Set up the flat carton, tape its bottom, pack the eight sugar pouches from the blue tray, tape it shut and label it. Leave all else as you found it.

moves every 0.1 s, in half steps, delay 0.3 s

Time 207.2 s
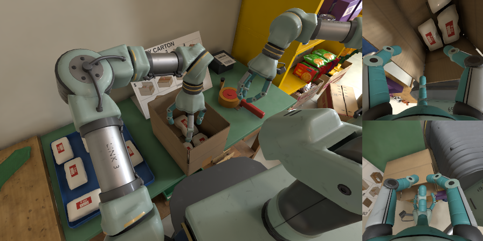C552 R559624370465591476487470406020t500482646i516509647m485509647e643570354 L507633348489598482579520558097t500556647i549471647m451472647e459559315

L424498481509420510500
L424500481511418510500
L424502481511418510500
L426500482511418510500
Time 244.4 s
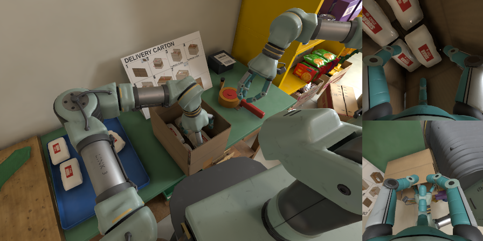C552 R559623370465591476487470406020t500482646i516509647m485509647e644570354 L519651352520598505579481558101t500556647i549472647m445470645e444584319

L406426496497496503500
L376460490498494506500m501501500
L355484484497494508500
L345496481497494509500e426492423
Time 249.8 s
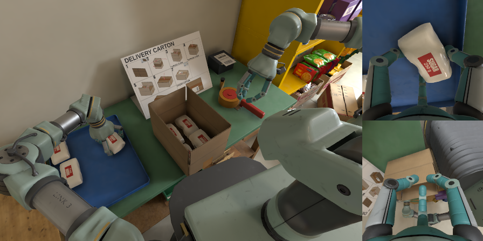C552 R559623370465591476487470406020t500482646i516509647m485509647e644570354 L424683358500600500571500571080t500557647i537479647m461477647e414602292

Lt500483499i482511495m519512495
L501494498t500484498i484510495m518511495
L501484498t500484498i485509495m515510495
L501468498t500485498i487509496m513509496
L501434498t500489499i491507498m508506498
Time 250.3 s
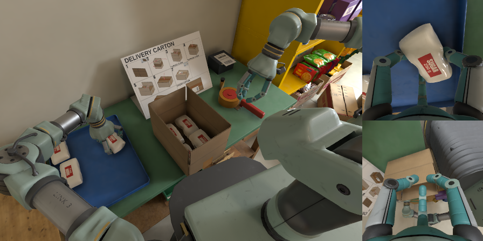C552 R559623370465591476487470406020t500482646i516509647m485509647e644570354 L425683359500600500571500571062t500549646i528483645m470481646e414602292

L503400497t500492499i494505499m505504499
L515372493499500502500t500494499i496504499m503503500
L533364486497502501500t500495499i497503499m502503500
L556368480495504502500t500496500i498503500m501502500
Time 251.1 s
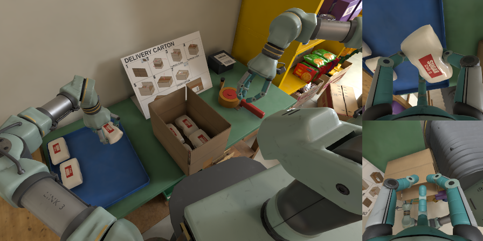C552 R559623370465591476487470406020t500482646i516509647m485509647e644570354 L428660357499600499571501570055t500545647i525484647m473483647e415589289

L602388464490508505500i498503499e550418516
L610400467490508505500t500496499m501502500
L616412471490508505500
L626432479490508503500
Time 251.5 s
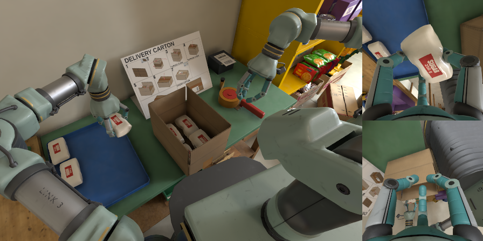C552 R559623370465591476487470406020t500482646i516509647m485509647e644570354 L442642353497600495574506567058t500547647i527483647m472482647e419576290

L633450486490506503500
L641470491491506501500i498503499
L648484496493506502500
L654494498493506502500
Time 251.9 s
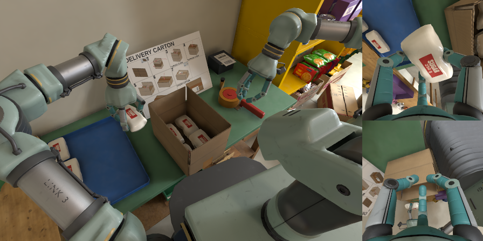C552 R559623370465591476487470406020t500482646i516509647m485509647e644570354 L460628348493599490576512563059t500547647i527483647m472482647e428565294

L653498499493506502500
L645498499493504502500
L628498499496504501500
L599498497496502501500m501502499
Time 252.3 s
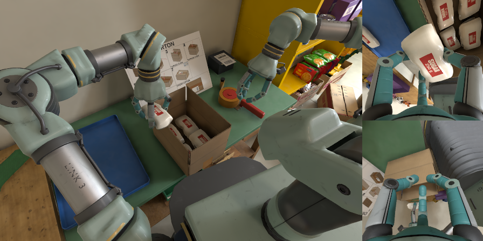C552 R559624370465591476487470406020t500482646i516509647m485509647e644570354 L482625348491599485578516560059t500547647i527483647m472482647e440561304

L567498496498502499500
L537498496
hold
hold
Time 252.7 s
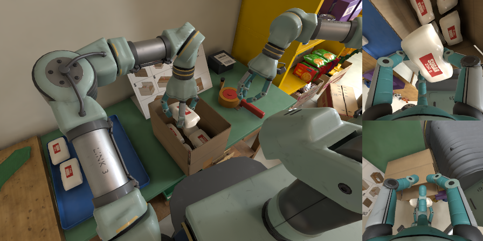C552 R559624370465591476487470406020t500482646i516509647m485509647e644570354 L503625348490598482579519558059t500547647i527483647m471482647e455561314

hold
L499496497
hold
hold
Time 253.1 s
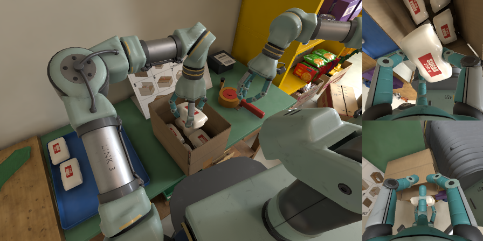C552 R559623370465591476487470406020t500482646i516509647m485509647e643570355 L508625348490598482580519557059t500547647i527483647m471482647e458561316

hold
L497496497
hold
L497496497
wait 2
L498538493
L500582489
L498622487
L499636485
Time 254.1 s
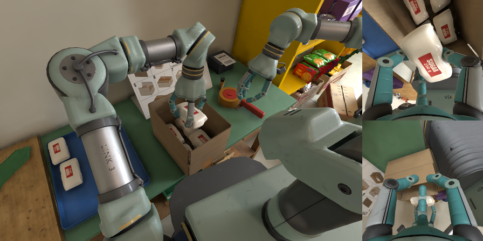C552 R559624370465591476487470406020t500482646i516509647m485509647e643570355 L507625348490598482580519557059t500547647i527483647m471482647e458561316

L501636485
L502632484
L500620481
L500604477
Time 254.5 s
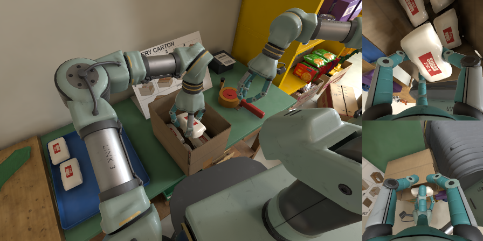C552 R559624370465591476487470406020t500482646i516509647m485509647e643570355 L507640347490598482580519557059t500547647i527483647m471482647e455570320

L500582477
L499564478
L500544483
L500530487
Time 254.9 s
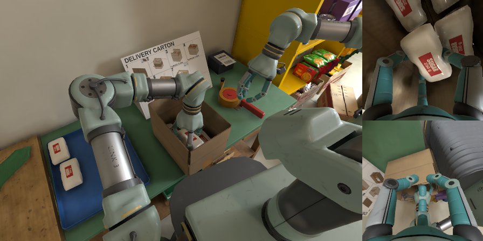C552 R559624370465591476487470406020t500482646i516509647m485509647e644570354 L507660345490598482580519557060t500547647i527483647m471482647e454583324

L501518492
hold
hold
hold
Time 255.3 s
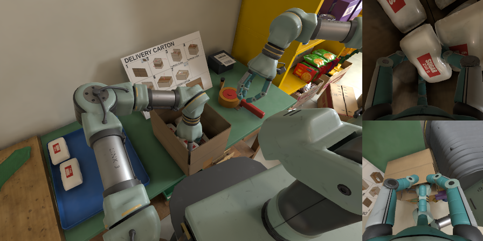C552 R559623370465591476487470405020t500482646i516509647m485509647e643570354 L507669342490598482580519558058t500544646i527482647m471481647e452589325

hold
hold
L501504498t500501501i501502500m499502500
Lt500506500i510496500m491497500
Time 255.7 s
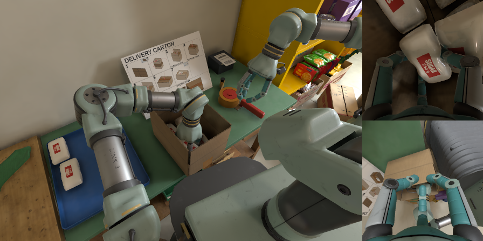C552 R559624370465591476487470406020t500482646i516509647m485509647e644570354 L507670342490598482580518558058t500544646i527482647m471481647e452590326

Lt500511500i518492500m483493500
L501500496t500512500i519492499m483493500
L501496496t500512500i516493498m485494499
L501492498t500512500i512495498m489496498
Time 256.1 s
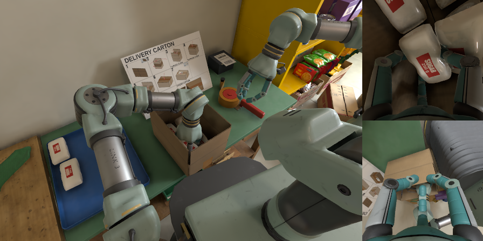C552 R559623370465591476487470406020t500482646i516509647m485509647e644570355 L507670342490598482580518558067t500546646i532479648m467478647e452590326

L501482503t500512500i506497499m495498499
L502466507t500511500i500500501m501500500
L502442513t500510501i497501501m503501501
L501416520t500509500
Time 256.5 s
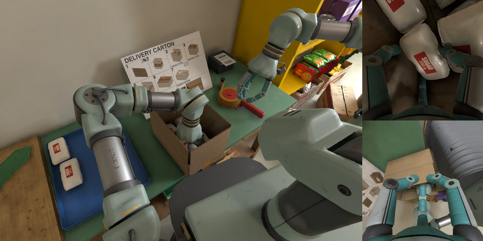C552 R559623370465591476487470406020t500482646i516509647m485509647e644570355 L507670342490598483580518558097t500552646i551471646m449471646e452590325

L501388520t500506500i498501500
L503364514t500502500
L504350508t500495500
L501346503500498500500t500493500
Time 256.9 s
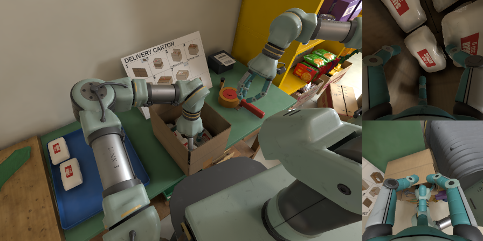C552 R559624370465591476487470406020t500482646i516509647m485509647e644570354 L507661345490598482580519557102t500562647i550471647m451472647e453585325

L491360501499490502500
L477382500501480503500
L456422497504460506500
L434458495508440507500
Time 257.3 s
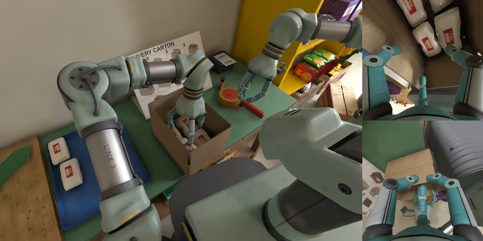C552 R559623370465591476487470406020t500482646i516509647m485509647e644570354 L508639347490598482579519558098t500558647i549472647m451472647e455571320

L418484492510426508500
L410496491510418508500
L408500490512416508500
L409502489511416510500
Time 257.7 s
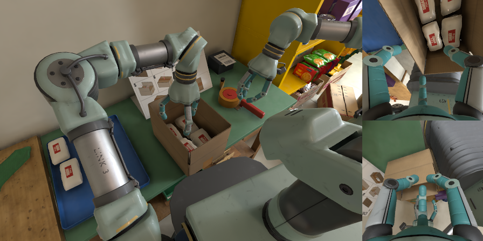C552 R559624370465591476487470406020t500482646i516509647m485509647e643570355 L501627347491598482565519574097t500556647i549472647m451472647e453562314

L410502489511418510500
L410502489509418510500
L408502490509418510500
L408502490511416510500
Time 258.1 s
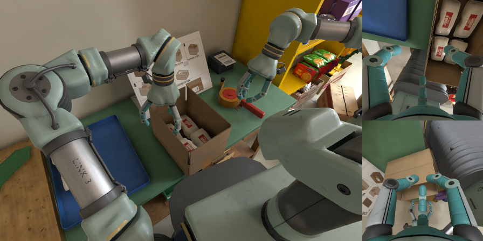C552 R559623370465591476487470406020t500482646i516509647m485509647e643570355 L487627346494599485525516595097t500556647i549472647m451472647e442563306

L405504487511416510500
L402510484511418510500
L397516480510418508500
L389522477509418505500
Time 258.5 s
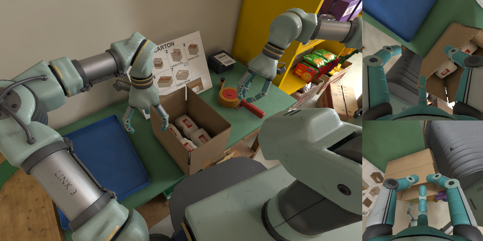C552 R559624370465591476487470406020t500482646i516509647m485509647e644570354 L473628344495599488481511598097t500556647i549472647m451472647e432565298

L383528471508416503500
L376534466506416502500
L373538463506416502500
L371540462506416502500
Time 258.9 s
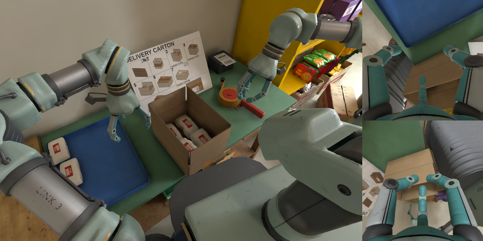C552 R559623370465591476487470406020t500482646i516509647m485509647e644570354 L458631342496600491440505580097t500556647i549472647m451472647e423568289

L371540462508416503500
L371540462508416503500
L371540462506416502500
L371542462506416502500
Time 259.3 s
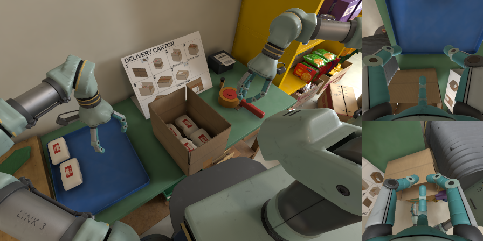C552 R559623370465591476487470406020t500482646i516509647m485509647e644570354 L438637337499600493411502546097t500556647i549472647m451472647e414575277

L371542462506416502500
L373542463506418502500
L387554466505426504500
L406568471505438504500
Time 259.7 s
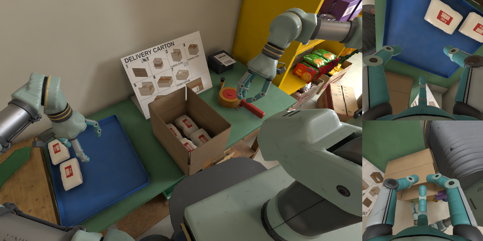C552 R559623370465591476487470406020t500482646i516509647m485509647e644570354 L418643331501600496400501502097t500556647i549472647m451472647e407582265

L437586480503458503500
L464592489
L485582495
L496560499e498520506
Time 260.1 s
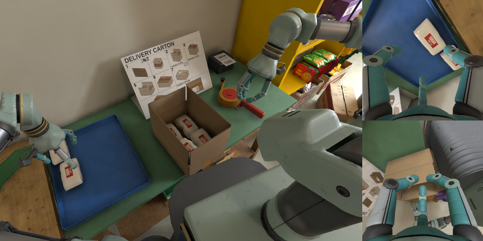C552 R559623370465591476487470406020t500482646i516509647m485509647e644570355 L401652326500600499407500464097t500556647i549472647m451472647e404590257

L501534498e500508506
Le501502504
hold
hold
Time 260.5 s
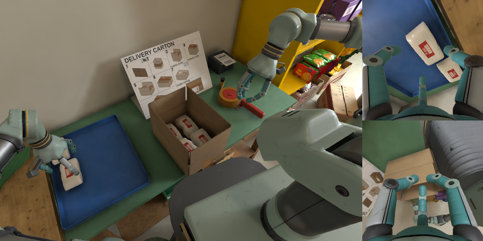C552 R559623370465591476487470406020t500482646i516509647m485509647e644570355 L397665326500600500409500458097t500556647i549472647m451472647e403596256

L503498499
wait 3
L504496499
L506496500
hold
hold
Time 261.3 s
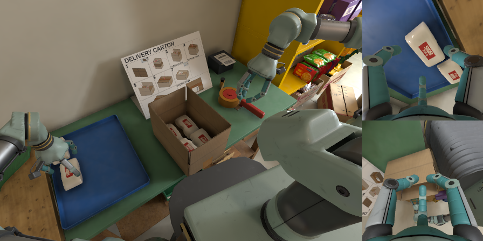C552 R559623370465591476487470406020t500482646i516509647m485509647e644570355 L397666326500600500409500458097t500556647i549472647m451472647e403597256

hold
hold
L498524499500492500500t500504500i503498500m497498500
L497550501500484500500
